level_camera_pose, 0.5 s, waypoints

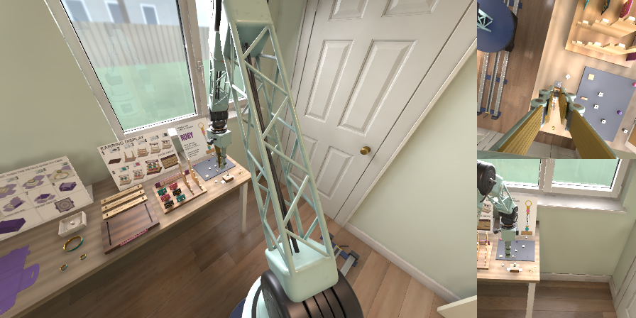R -106 631 774, 0 100 0, -72 0 69, 12. Base. Camera 790, 0 60 80, 100 0 0
R474658444500600500428500569012 B500500500

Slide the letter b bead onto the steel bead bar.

R481657452500600500437500578000
